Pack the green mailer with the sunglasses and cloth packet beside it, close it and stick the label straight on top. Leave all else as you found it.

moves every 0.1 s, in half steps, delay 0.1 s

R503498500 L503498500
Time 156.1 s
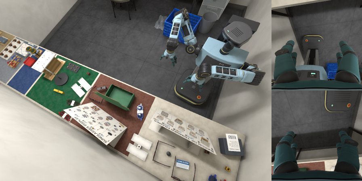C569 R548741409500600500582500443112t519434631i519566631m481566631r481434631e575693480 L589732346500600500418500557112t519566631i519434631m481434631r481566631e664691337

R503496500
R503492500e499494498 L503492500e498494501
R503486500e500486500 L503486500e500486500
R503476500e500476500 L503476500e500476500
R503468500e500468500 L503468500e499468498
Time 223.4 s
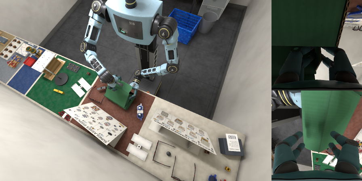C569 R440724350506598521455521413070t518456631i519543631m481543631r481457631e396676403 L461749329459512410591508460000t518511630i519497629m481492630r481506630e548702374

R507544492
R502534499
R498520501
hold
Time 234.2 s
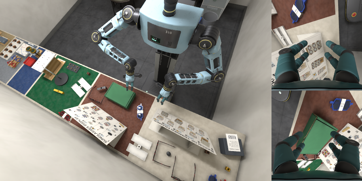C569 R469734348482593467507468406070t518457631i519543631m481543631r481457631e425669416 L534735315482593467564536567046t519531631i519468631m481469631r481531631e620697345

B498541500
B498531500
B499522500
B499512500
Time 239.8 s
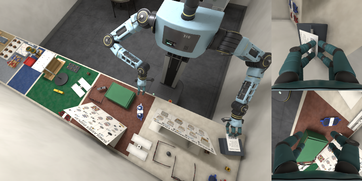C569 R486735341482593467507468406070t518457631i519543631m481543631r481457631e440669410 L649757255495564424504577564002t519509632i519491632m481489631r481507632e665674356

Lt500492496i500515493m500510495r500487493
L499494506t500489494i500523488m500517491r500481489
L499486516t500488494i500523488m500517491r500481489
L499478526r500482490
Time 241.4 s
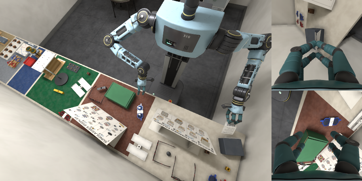C569 R486735341482593467506468406070t518457631i519543631m481543631r481457631e440669410 L641738276491564424508577564000t519505629i519494631m481492630r481503630e667666381

L370490547500530500500
L370492550500530500500
L368492551501532502500
L368492551500530503500
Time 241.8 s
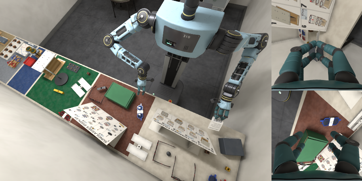C569 R485735341482593467506468406070t518457631i519543631m481543631r481457631e440669410 L618736284478564427520576561000t519505629i519494631m481492630r481503630e664669385

L368492551500526503500
L369492552500522500500e478540501
L371490554500518500500
L370490557
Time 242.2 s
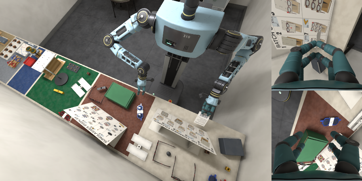C569 R485735341482593467507468406070t518457631i519543631m481543631r481457631e440669410 L596735293468564431528577558000t519505629i519494631m481492630r481503630e660676386

L373490560501508502500
L371490561
L371488561
L371488561
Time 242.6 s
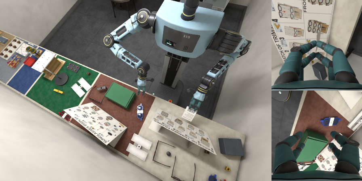C569 R485735341482593467506468406070t518457631i519543631m481543631r481457631e440669410 L575734303465565432530576557000t519505629i519494631m481492630r481503630e648687392

L371488561
L372488563e399538538
L372488563t500492497m500517491e399528535
L394488552
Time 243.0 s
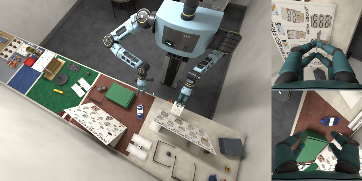C569 R485735341482593467506468406070t518457631i519543631m481543631r481457631e440669410 L554732313465565432530576557000t519505629i519494631m481492630r481503630e630694399

L432492533
hold
hold
hold
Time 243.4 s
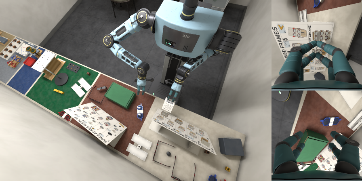C569 R485735341483593467506468406070t518457631i519543631m481543631r481457631e440669410 L543731318465565432530576557000t519506630i519494631m481492630r481503630e623695401

hold
hold
hold
hold
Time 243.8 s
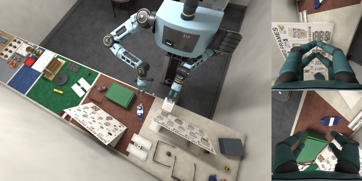C569 R485735341483593467506468406070t518457631i519543631m481543631r481457631e440669410 L543731318464565432530576557000t519506630i519494631m481492630r481503630e624695401

L503500500
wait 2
B500498500
B500491499
B500480498
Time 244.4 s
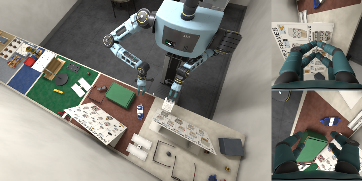C569 R485735341483593467506468406070t518457631i519543631m481543631r481457631e439669410 L543731318464565433530576557000t519506630i519494631m481492630r481503630e623695401

B501470498
L492498506 B501461497
B500454496
B500448495
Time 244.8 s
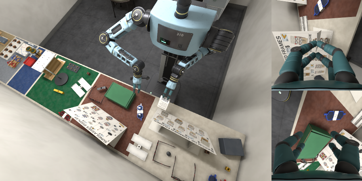C569 R472735348482593467506468405070t518457631i519543631m481543631r481457631e424669419 L529731325464565433531576557000t519506630i519494631m481492630r481503630e608695409

Lm500518490r500487493 B501444495
B501441495
B501441495
B501442495
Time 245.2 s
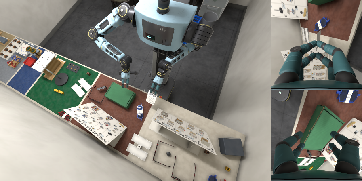C569 R448735361482593468504468405070t518457631i519543631m481543631r481457631e401669433 L505731337463565433532576556000t519506630i519494631m481492630r481503630e585695420

B500444496
B500448496
B501455496
B501463496
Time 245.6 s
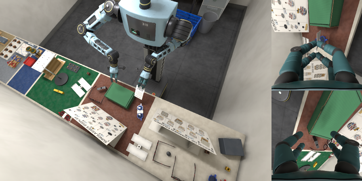C569 R428735373482593468503468405070t518457631i519543631m481543631r481457631e386669443 L485731348462565434532576556000t519506630i519494631m481492630r481503630e569695428

B500471498
B500480499
B500491499
hold
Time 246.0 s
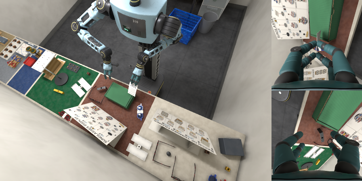C569 R415735380481593468502468405070t518457631i519543631m481543631r481457631e374669450 L472731355462565434533576556000t519506630i519494631m481492630r481503630e557695434

hold
hold
hold
hold
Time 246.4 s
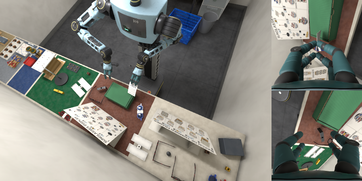C569 R417734380481593468502468405070t518457631i519543631m481543631r481457631e374669451 L473731354461565434533576556000t519506630i519494631m481492630r481503630e557695434

hold
hold
hold
R493500458506512495500t500503500i500497500m500497500r500502500 L478498494
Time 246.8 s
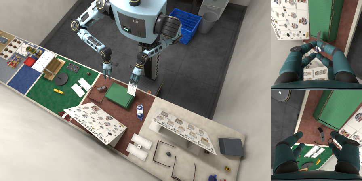C569 R416735380481593468502468405070t518457631i519543631m481543631r481457631e374669451 L472731355461565434533576556000t519506630i519494631m481492630r481503630e557695434

R484500418513522488500t500513500i500487500m500487500r500512500 L450498487
R474498385518532484500 L428498481
R473498373520534480500t500512500i500488500m500488500r500512500 L420498477
R476498371520536480500t500512500i500488500m500488500r500512500 L419498478e434534455
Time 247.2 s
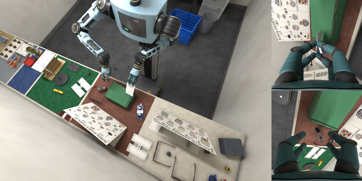C569 R413735367483596477489475404048t518469631i519533631m481533631r481466631e377671438 L465731352462565434533576556000t519506630i519494631m481492630r481503630e547699431

R483496373518534481500t500512500i500488500m500488500r500512500 L420496480e441534441
R500496380518532481500t500512500i500488500m500488500r500512500 L421496481e449534428
R520498386515530484500t500505500i500490500m500490500r500511500 L421496481e445528429
R546500394515528486500t500504500i500495500m500495500r500506500 L421498481e445524423
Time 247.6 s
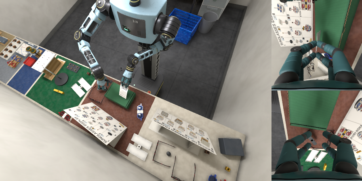C569 R410735347492599491468489406021t518483631i519520631m481519631r481479631e388671420 L451731349462565434533576556000t519506630i519494631m481492630r481503630e537705421

R565502399513526488500t500501500i500499500m500499500r500502499 L426496481e451520421
R581502405512524489500t500506498i500493497m500493497r500508497 L448496487e467514439
R588504414512522489500t501500500i500499500m500499500r500501500
R570502443507516492500t500504499i500493498m500493498r500508498
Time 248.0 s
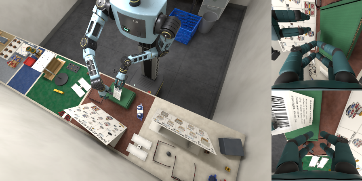C569 R420736330499600501454500411011t518487630i519514630m481514630r481486630e408668402 L439731346462565434533576556000t519506630i519494631m481492630r481503630e530707411

R542500473t500507497i500488495m500488495r500512495
Rt500498501i500502501m500502501r500498501
Rt500496501i500505502
Rt500495502m500507503 L497500502
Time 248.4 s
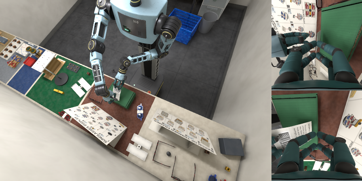C569 R427736324502600503449504414004t518489630i519509629m481509629r481491629e416666397 L439730346461565434533576556000t519506630i519494631m481492630r481503630e530707411

hold
R505502506 L504508505501498504500
R511510514 L507524510504492509500
R514518522 L509538516507490510500
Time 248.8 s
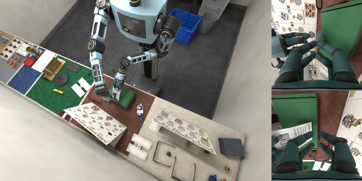C569 R427736325502600503449504414013t518485631i519514631m481514631r481486631e415667398 L439731346461564434532576556000t519506630i519494631m481492630r481503630e531707412

R516522525 L509544516508492504500
R514524522 L509546516509496498500
R510526517 L509546516511500494500
R507528512 L510546517514500492500
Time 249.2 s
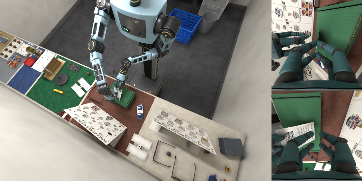C569 R429740328502600503449503414013t518485631i519514631m481514631r481486631e413670400 L440739348462567436527574561000t519506630i519494631m481492630r481503630e532707413

R504530509 L512546519514500492500t500492497i500520488
R504534509 L512544519514500492500
R506540508 L512546519514500492500
R506544508 L509536516512500493500
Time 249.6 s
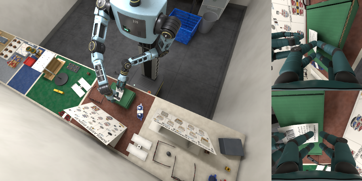C569 R430746329502600503449504414013t518485631i519514631m481514631r481486631e415673401 L442746351466573441531568566000t519506630i519495631m481492630r481503630e531707414

R506546508 L506524511
R503542508
R502534506
R501526504
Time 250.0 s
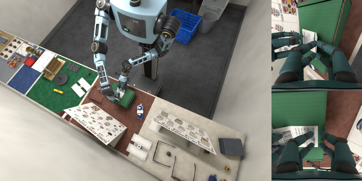C569 R431753330502600503449504414013t518485631i519514631m481514631r481486631e419674400 L443750353467576444532565569000t519506630i519495631m481492629r481503630e531707414

hold
hold
Rt500502500i500497499m500497499r500503499
Rt500505498i500492497m500492497r500508497
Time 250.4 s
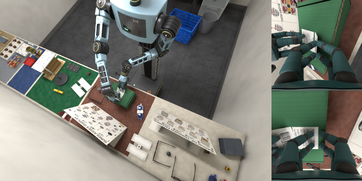C569 R431754330502600503449503414013t518485631i519514630m481514630r481485631e420674400 L443751353467576444532564569000t519506630i519495631m481492629r481504630e531707414

Rt500507497i500489496m500489496r500513495
Rr500510496
Lt500505501i500499499m500498499r500507502
Rt500495504i500509504m500509504r500492504 Lt500507501i500497500m500497500r500508503
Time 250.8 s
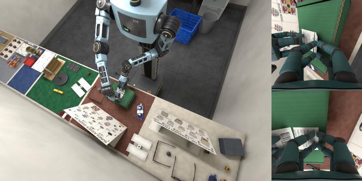C569 R431755330502600503449504414000t518490628i519505627m481506628r481494628e420674400 L443751352467576444532564569000t519506630i519495631m481492629r481504630e531707414

Rt500494504i500510504 Lr500508503
Rt500493504m500508503r500492503 L500498503t500507500i500497499m500497499r500508502
R500508503501500502500t500492504i500507503m500508503r500493503 Lt500503499i500496500m500497499r500507502
Rt500491503i500507502m500508502r500492502 Lt500500499i500496500m500497499
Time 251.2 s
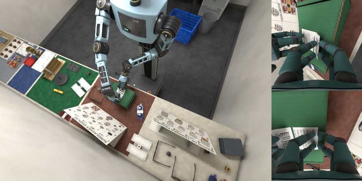C569 R431754330502600503449503414005t518489630i519510629m481510629r481490630e420674400 L443751353467576444532564569007t519515631i519492630m481490629r481512633e531707414

R499510506i500507502m500508502r500493502 Lt500494498i500494501m500496500r500502500
Rt501491503i500508502m500508502r500493502
Rt501491503m500507503
Ri500507503 Lt500495501i500494501m500495501r500495499
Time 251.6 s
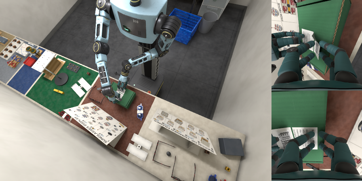C569 R431754330502600503449503414009t518487631i519512630m481513630r481486631e421674400 L443751353467576444532564569009t518513630i519487630m481486628r481513633e531707414

Rt500491503i500507503m500506503 Li500494501m500495501r500495499
Rr500496501 Lt501496501i500494501m500495501
Rm500506502r500499500 Lt501498501i500494500m500495500r500499500
Rt500494501i500506502m500506502r500502500 Lt501501500i500494500m500495500r500501500
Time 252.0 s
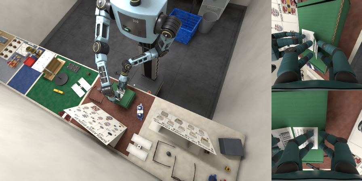C569 R431754330502600503449503414014t519484632i519514631m481514631r481482632e421674400 L443750353467576444532564569011t519507631i519481632m481481629r481508632e531707414

Rr500503499 Lt500504500i500494500m500495500
Rt500496500r500503499 Lt500504498m500495500
Rt500498500 Lt499504498
Rt500499500 L497500500t499504498
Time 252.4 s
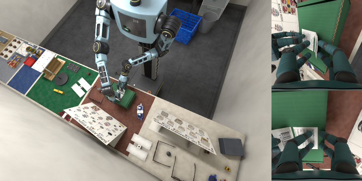C569 R431754330502600502449503414017t519481632i519514631m481514631r481484631e420674400 L443751353467576444532564569020t519511631i519475632m481475629r481509632e531707414

Rt500501500m500507502r500501500 Lt499501499
Ri500507502 Lt499498500
Rt500502500 L500500500t500497501r500501500
Rt500503499 Lm500499501
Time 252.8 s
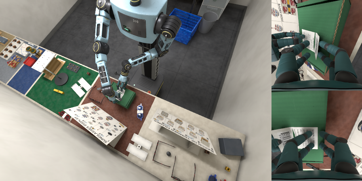C569 R431754330501600502449503414017t519481632i519515631m481515631r481485631e420674400 L443750353467576444532564569022t518512630i519474632m481474629r481510632e531707414

Rt500503499 Lt501499501i500499500m500500501r500501499
Rt500503499
Rm500507503 L501500502m500500501
R499512506m500507503 L506500508
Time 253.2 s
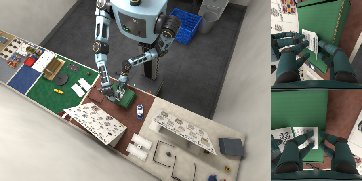C569 R431754330501600502449503414014t519485631i519514631m481514631r481485631e420674400 L443751353467576444532564569021t519511631i519473632m481474630r481511631e531707414

L508500514500506500500
Ri500506503 L509500516500514500500
L508500514500524500500
L507500512500530500500
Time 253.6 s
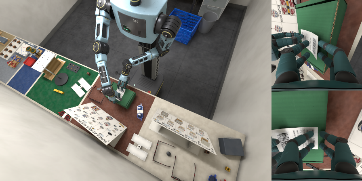C569 R431754330501600502449502414014t519485631i519515631m481514631r481485631e420674400 L444750355465576446535564568021t519511631i519473632m481473631r481511631e534707414

Rm500507503 L508500511500534500500
L508500511500534500500
L507500510500530500500
Ri500507503 L507500510502522499500
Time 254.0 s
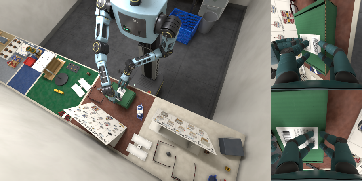C569 R431754330501600502449502414013t519485631i519514631m481514631r481485631e420674400 L445750357456576453547565560021t519511631i519473632m481473631r481511631e541707410

L507502512502514499500
L510500517
L509500516
L506500511
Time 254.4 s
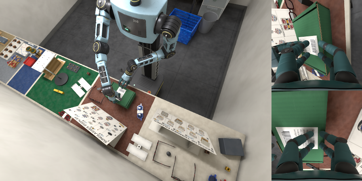C569 R431754330501600502449502414013t519485631i519514631m481514631r481485631e420674400 L447750360452577457552564556021t519511631i519473632m481473631r481511631e545707410

hold
hold
hold
R501494504495500504500 L525492494t500511500i500505499m500505500r500511500
